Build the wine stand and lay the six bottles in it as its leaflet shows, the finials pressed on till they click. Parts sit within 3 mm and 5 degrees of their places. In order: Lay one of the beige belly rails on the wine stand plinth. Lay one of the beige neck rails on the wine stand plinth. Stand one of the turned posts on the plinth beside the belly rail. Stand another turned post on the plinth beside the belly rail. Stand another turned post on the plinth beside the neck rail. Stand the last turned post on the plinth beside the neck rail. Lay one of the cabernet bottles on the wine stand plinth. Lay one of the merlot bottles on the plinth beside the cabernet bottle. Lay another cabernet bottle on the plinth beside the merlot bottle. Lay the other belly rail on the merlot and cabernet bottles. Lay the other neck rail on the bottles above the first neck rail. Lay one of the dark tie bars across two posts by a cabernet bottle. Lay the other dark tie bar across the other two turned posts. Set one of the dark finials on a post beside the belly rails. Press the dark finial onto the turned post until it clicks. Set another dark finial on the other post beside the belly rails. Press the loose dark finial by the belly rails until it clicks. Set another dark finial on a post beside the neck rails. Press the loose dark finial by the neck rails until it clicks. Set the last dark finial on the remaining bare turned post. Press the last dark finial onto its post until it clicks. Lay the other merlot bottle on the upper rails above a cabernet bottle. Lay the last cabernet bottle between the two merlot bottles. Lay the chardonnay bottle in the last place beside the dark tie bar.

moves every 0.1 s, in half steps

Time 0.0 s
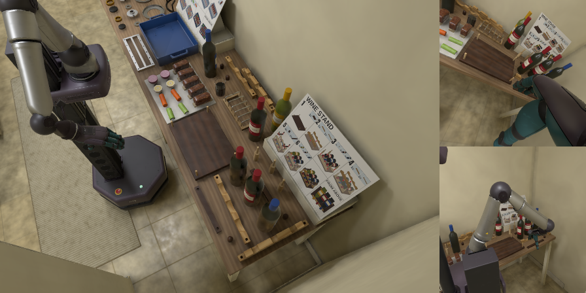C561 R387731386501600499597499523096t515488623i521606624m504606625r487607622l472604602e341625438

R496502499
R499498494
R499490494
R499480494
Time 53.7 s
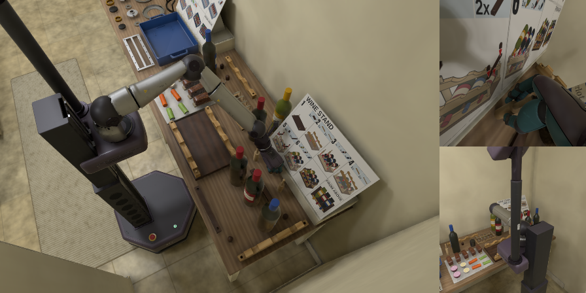C561 R555796391500600500570500428016t514531625i525561626m506563625r490540562l479539556e469697448

Rr500500497l500500498
Rt502513496i498492497r500500497l500500498
Rl500500498
R498496499t502514496m500494498r499501497l500501498
R498482499l500501498
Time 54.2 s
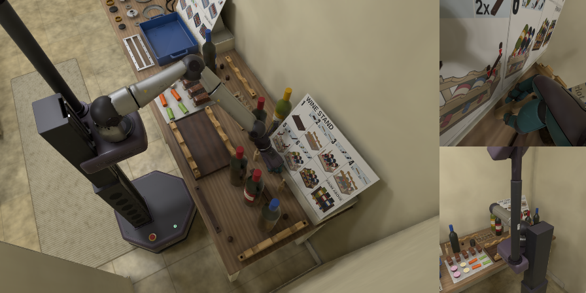C561 R555796391500600500570500428016t515531624i525561626m506563625r490541558l479540553e469697448

R498466499i498491497
R497448498r500501499l500501499e490472510
R494434498t502515496e486462512
R482414501m500494497r500501499l500501499e477440518
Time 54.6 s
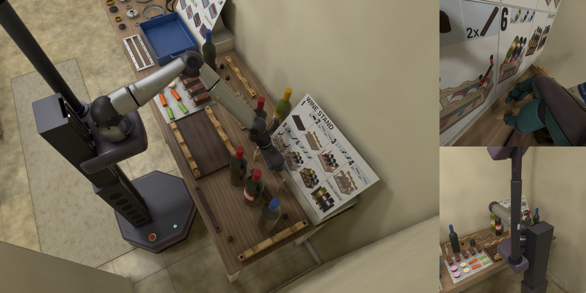C561 R554789391500600500570500428016t515531625i525561626m506563625r490542557l478541551e468692449

R468396504500498497500r500501499
R446388506501496496500r500501499
R427392509499494494500t503516495i498491497
R414402519498494499500
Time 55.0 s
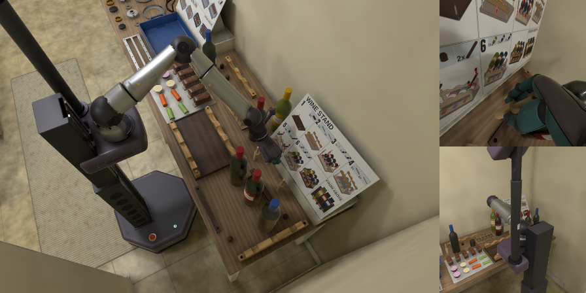C561 R548772392503600500571498429016t515531625i525561626m506563625r490543556l478542551e461675452

R404416534496496502500
R399436550494500508500
R396456565495502511500
R393484565496506512500
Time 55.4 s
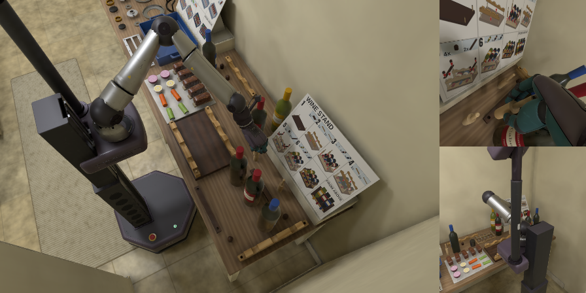C561 R531760399500600498572498430016t515531625i525561626m506563625r490543556l478542551e447663460

R392512557500510507500
R400548539502512501500
R417572519505512496500
R446578506504508495500
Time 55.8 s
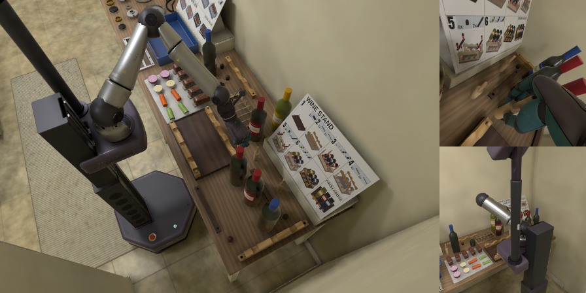C561 R515765407499600498568500426016t515531625i525561626m506563625r490543556l478542551e436664469

R471566499
R490542497
hold
hold
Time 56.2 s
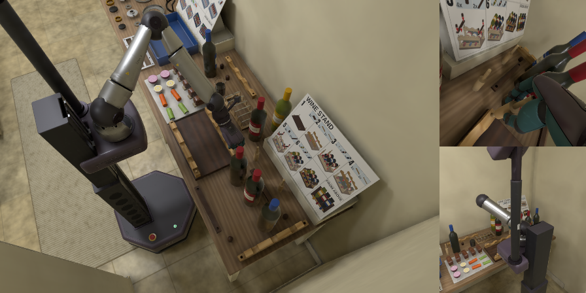C561 R512774407500600499566499425016t515531625i525561626m506563625r490543556l478542551e438666469

hold
hold
R498502499503500500500
R498506499
R498510496502500497500
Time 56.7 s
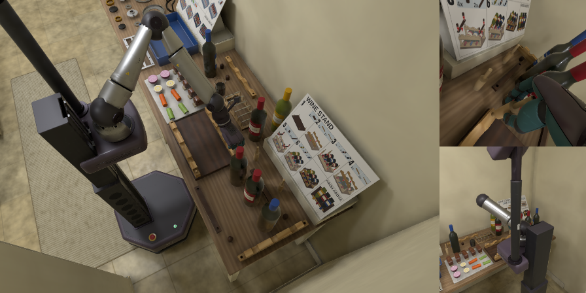C561 R512774408500600500566500425016t515531625i525561626m506563625r490543556l478542551e438666468

R498512496
R498514496501500496500
R498514499502500497500
R498514499502500497500
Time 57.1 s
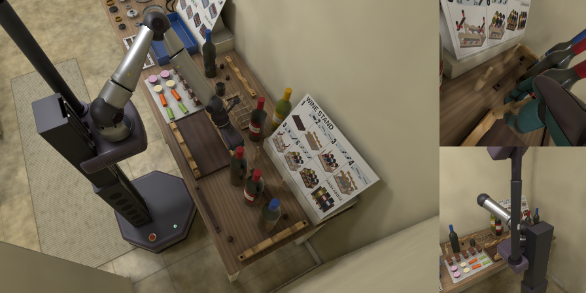C561 R512777407502600501566499425016t515531625i525561626m506563625r490543556l478542551e440666467

R498514499502500497500
R498514496
R498514499
R500514497
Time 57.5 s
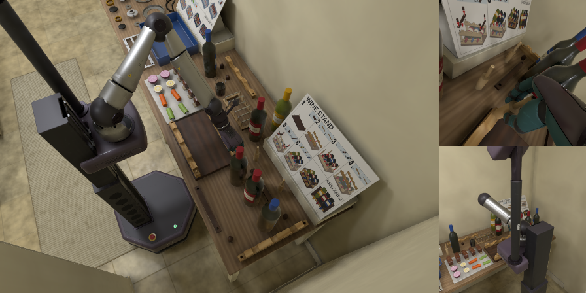C561 R511779408503600501566499425016t515531625i525561626m506563625r490543556l478542551e442665466

R500514497
R500514497
R500514497
R498510499
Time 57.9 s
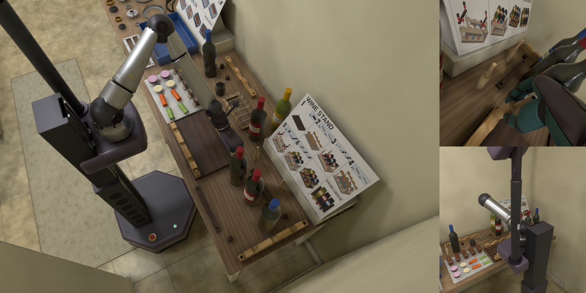C561 R512782407503600501566499425016t515531625i525561626m506563625r490543556l478542551e443667465

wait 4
R500502497
hold
hold
Rt502514496
Rt501506498i499496499m500497499
Rt500499500i500501500m500501500
Rt500498500i500503500m500503500
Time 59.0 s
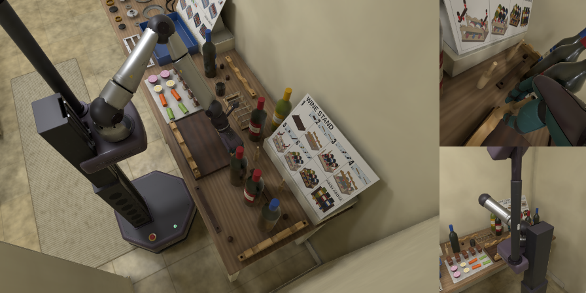C561 R512783407504600501566499425018t515530625i525562626m506563625r490543556l478542551e444667465

Rt500496500i500505500m500505500
Rt500488499i500513499m500513500r500498502l500499501
Rt500490500i499511500m500510501r500498506l501498505
Rt500494500i499506500m500504501r500499504l500499504
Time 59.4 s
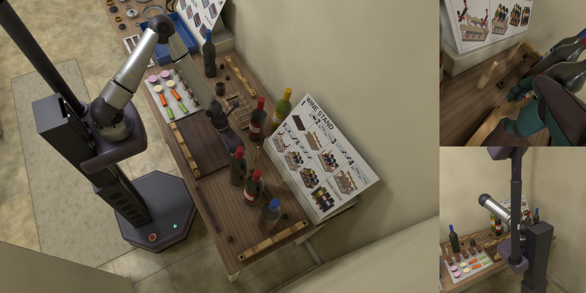C561 R512783408503600501566499425039t515520624i525574625m506575625r490541558l478540553e444667465

Rt500499500r500500503l500499503
Rm500499500r500501504l500500502
Rr500500504
Rl501500502
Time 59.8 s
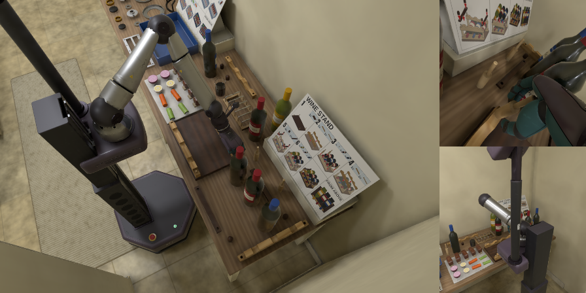C561 R512783408503600501566499425040t515519624i524575626m506574626r490541564l478540556e444667465

Rr500500502
Rr500500502l500500502
Rr500499501
R498494496t500499500i500501500m500501500
R498476496
R498454496l501499501
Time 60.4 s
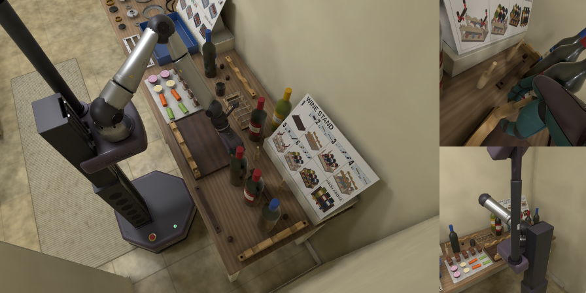C561 R512782407503600501566499425042t515519624i524575626m506575626r490540566l478540559e444667465

R498432499e459474515
R498420499e451472516
R498412499e448470517
R507412498500496500500e456466505
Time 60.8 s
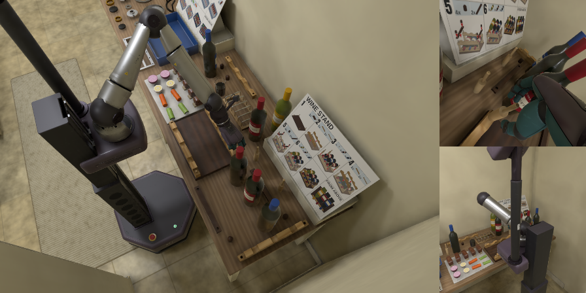C561 R511770407504600501566499425042t515518624i524576626m506575626r490540566l479539560e436662467

R530416500499484502500
R554434500497470500500
R572466500497460500500
R576500498497454500500
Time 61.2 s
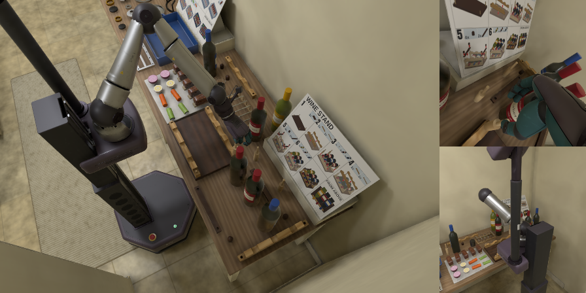C561 R518759408503600501576498435042t515518624i524576626m506575626r490540566l479539560e436653461

R574530497497450500500
R571550497498450499500
R570570496500450500500
R567578497502456501500
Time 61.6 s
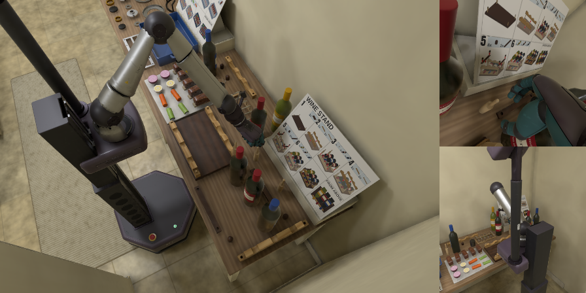C561 R530766408501600499591499458042t515518624i524576626m506575626r490540566l479539560e451648439

R550576497502468501500
R530564500
R510542500500492500500
R502522501
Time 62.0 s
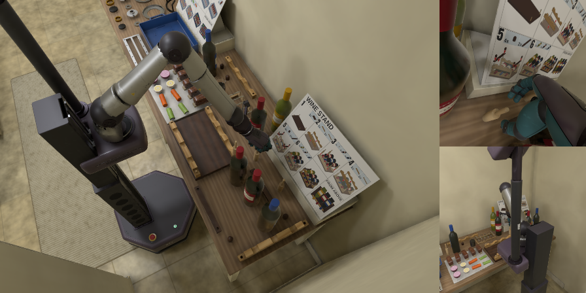C561 R537778407500600500596500472042t515518624i524576626m506575626r490540566l479539560e462653425

hold
hold
hold
R498520499503500500500
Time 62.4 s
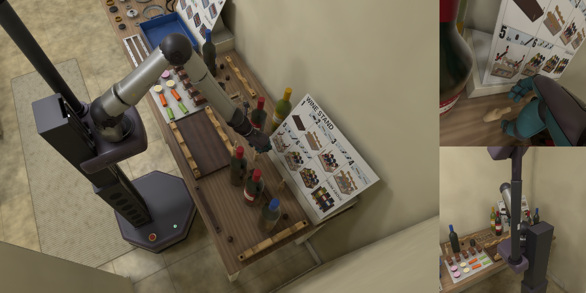C561 R537779407500600500596500472042t515518624i524576626m506575626r490540566l479539560e462653424

R498542499
R500570497
R500582500
R498578499
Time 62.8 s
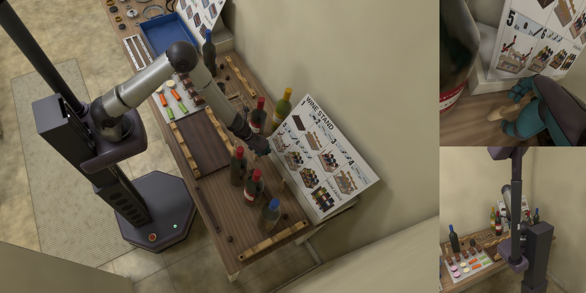C561 R537788407500600501596500472042t515518624i524576626m506575626r490540566l479539560e467659421

R497560500
R498536499
R498516499
hold
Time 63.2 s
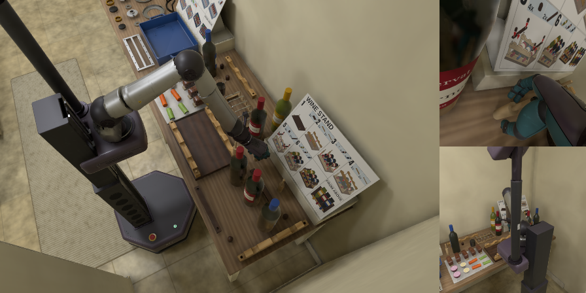C561 R538796408500600501596500472042t515518624i524576626m506575626r490540566l479539560e471665419

hold
hold
Rt500505500i500494500m500494500
hold
Rt500505500i500494500m500494500
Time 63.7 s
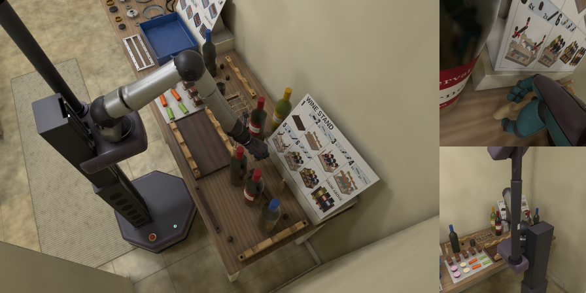C561 R537796408500600501596500472033t515522624i524570626m506570626r490540566l479539560e471665419

Rt500504500i500494500m500494500
Rt500503500i500494500m500494500
Rt500504500i500494500m500494500
Rt500504500i500494500m500494500
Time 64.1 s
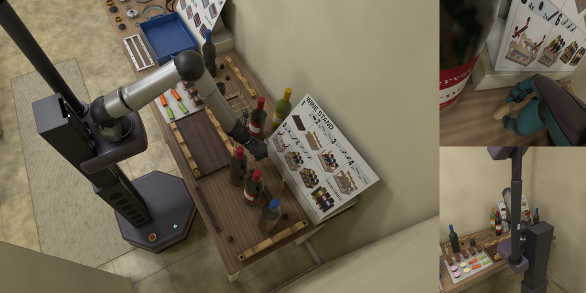C561 R537796408500600501596500472021t515527624i524563626m506563626r490540566l479539560e471665419

Rt500504500i500494500m500494500
Rt500499500m500499499
Rt501506498i499497498m500498498l500500499
Rt501512497i499496498m500496498r500500497l500500498
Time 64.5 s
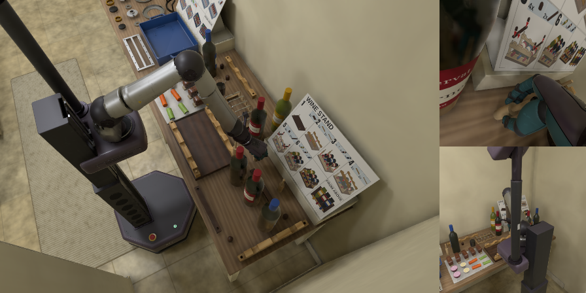C561 R537796408500600501596500472018t515527624i524560625m506560625r490540566l479539559e471665419

Rt501514496i499495498m500495498l501500497
Rt501510498i499495499m499496499r500500497
Rm499495498r500500497l501500497
Rr500500497
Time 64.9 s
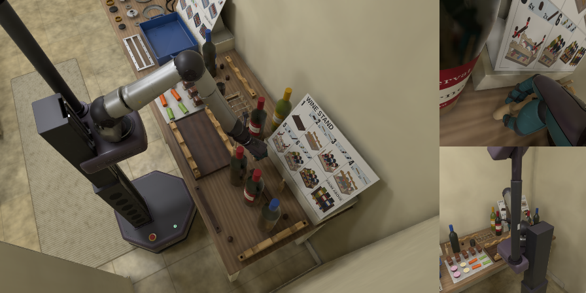C561 R537796408500600501596500472017t515528624i524560626m506560625r491540561l480539555e471665419

Rr500500497l500500498
Ri499495498m500496498r500500497l500500498
hold
Rr499501498l500501498
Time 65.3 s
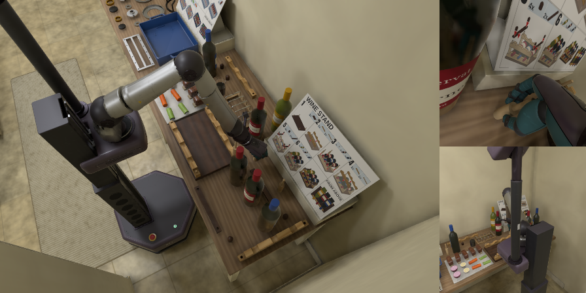C561 R537796408500600501596500472017t515528624i524560625m506560625r491540558l479539553e471665419

hold
R497498500
R497496500m500496499r500501499l500501499
hold
hold
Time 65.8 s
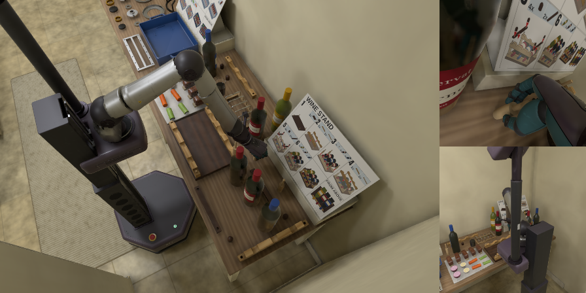C561 R537796408500600501596500472017t515528624i524560625m506560625r490541557l478541551e471665419

Rr500502499l500501499
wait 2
R498482499
R497462500
R492442504
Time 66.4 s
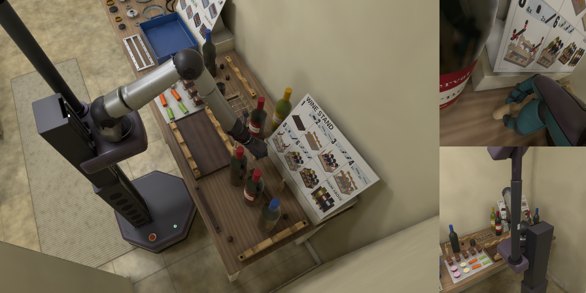C561 R537794408500600501596500472017t515528624i524560625m506560625r490543556l478542551e470663419

R483428513
R462418532
R441410551
R423410568
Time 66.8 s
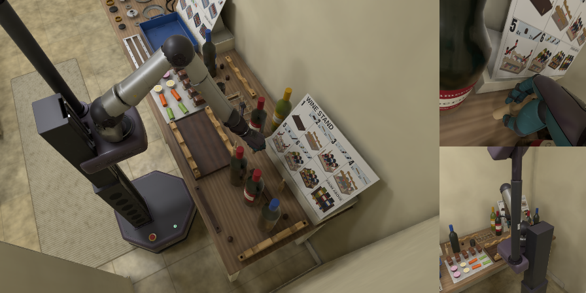C561 R533781412500600501596500472017t515528624i524560625m506560625r490543556l478542551e462653425

R413414578t500511497i499494498m500495498
R410424586t500512497i499493498
R408434592t500514496m500494497
R405448599500502500500t501514496
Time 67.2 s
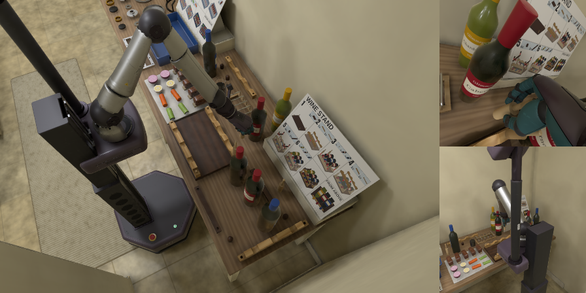C561 R518768426500600501596500472017t514528624i524560625m506560625r490543556l478542551e444642441

R405462604498502499500
R405472609
R407480610497502498500
R408486613
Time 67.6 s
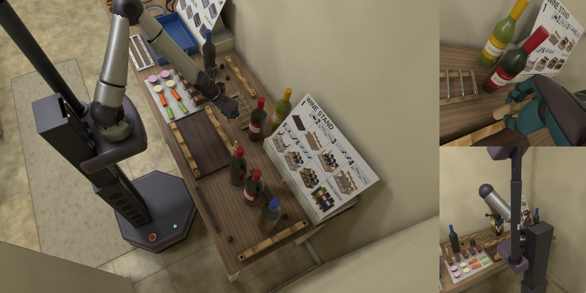C561 R503763443501600500596499471016t514529624i524560626m506560625r490543556l478542551e418645464

R406492615498502499500e306600613
R408500613
R407510610499502502500
R413530602500502503500
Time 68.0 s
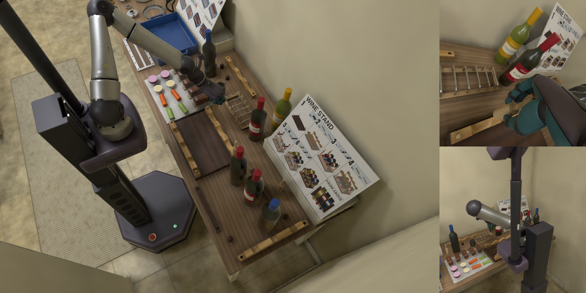C561 R488762462502600499595498470016t514529624i524560626m506560625r490543556l478542551e388661480

R422550589502502504500
R448560561
R470560530
R489542509
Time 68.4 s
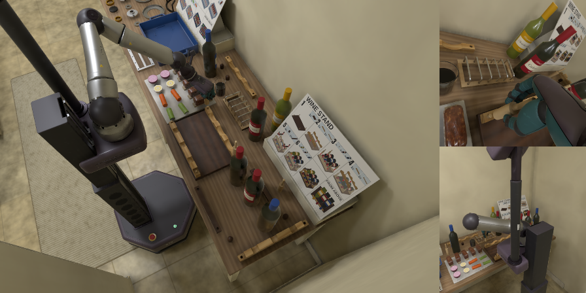C561 R478771475500600500595500469016t514529624i524560626m506560625r490543556l478542551e375673483

hold
Rt502513497i498492498
R498500499
hold
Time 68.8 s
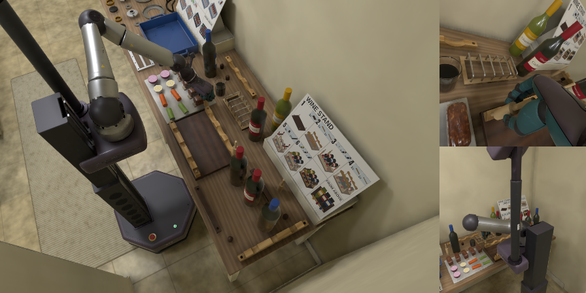C561 R477774475500600500595500469016t515529624i524560626m506560625r490543556l478542551e376674484

hold
R500502497
R501506496501502498500
R502510497t502509498i499495498m500496499
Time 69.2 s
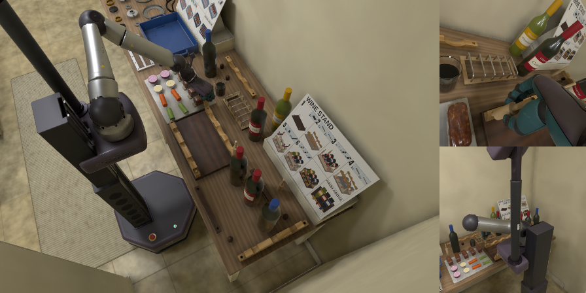C561 R478775475500600500595500468017t515528624i524560626m506560625r490543556l478542551e376675484

R502512497
R502512497501500498500
R502514497
R502514497502500497500
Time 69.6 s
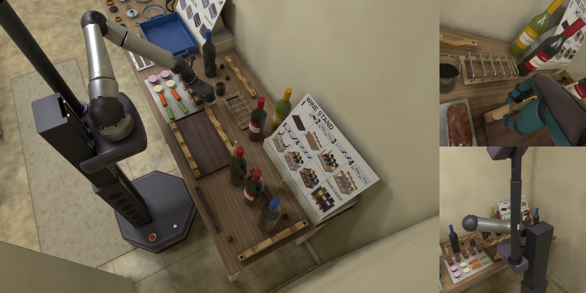C561 R478777475501600501595499468017t515528624i524560626m506560626r490543556l478542551e377676485

R501514498e496518505
R501512498e496518505
R500512497e499516504
R500512497e502512504
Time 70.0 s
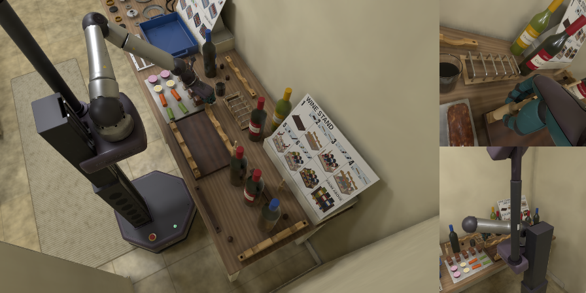C561 R478779475502600501595498468017t515528624i524560626m506560626r490543556l478542551e377678485

R500514497e505510504
R500514497e505512504
R500514497e505512504
R500510497e503508502
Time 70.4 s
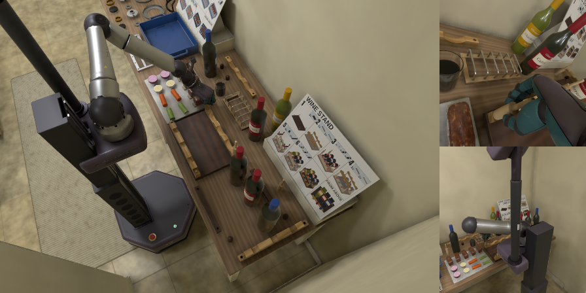C561 R479782475502600501595498468017t515528624i524560626m506560626r490543556l478542551e378680486

R500506497e502504501
Re497500500
hold
Rt500511497i498494498
Rt500513496i498493497m500495498
Rt501510497i499494498m500496498
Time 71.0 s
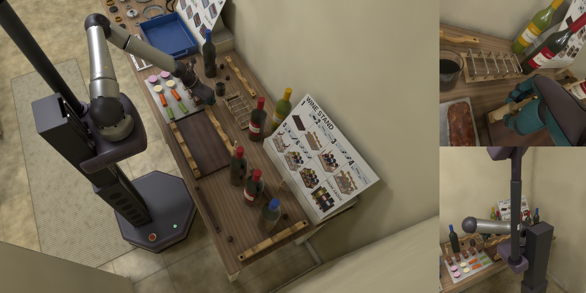C561 R479782475502600501595498468017t515529624i523560626m506560626r490543556l478542551e379680486

Rt501503500i500498500m500499500
Rt500499500i500501500m500501500
Rt500497500i500503500m500503500
Rt500495500i500505500m500505500
Rt500488500i500515500m500515500r500500503l500498504
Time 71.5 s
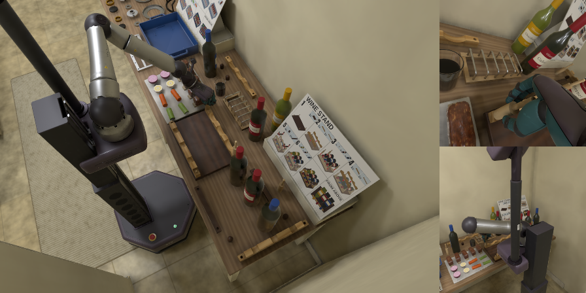C561 R479783475502600501595498468024t515525624i524564626m507564625r490543556l478542551e379680486

Rt500493500i500511500m500511500r500499504l500499503
Rt500497500r500498507l501498505
Rt500501500r500499504l501499503
Rr500501503
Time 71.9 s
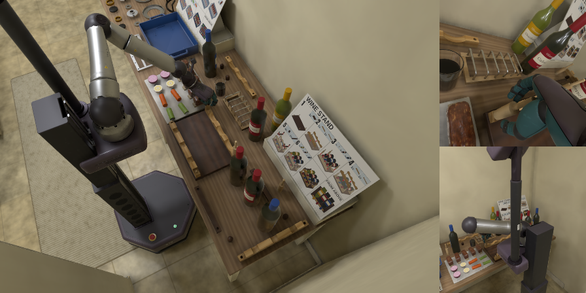C561 R479783475502600501595498468041t515518624i524575626m507575626r490541562l479539556e379680486

Rr500500502l500500502
hold
Rr500500502l500500502
Rr500500502l500500502
Rr500499501
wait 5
R501500496
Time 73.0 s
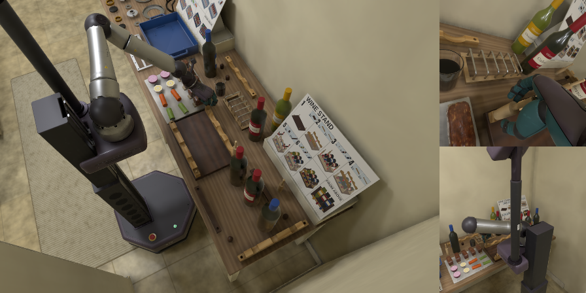C561 R479783475502600501595498468041t515519624i524575626m507575626r490540566l478539559e379680486

hold
hold
hold
R498480496t500499500m500501500
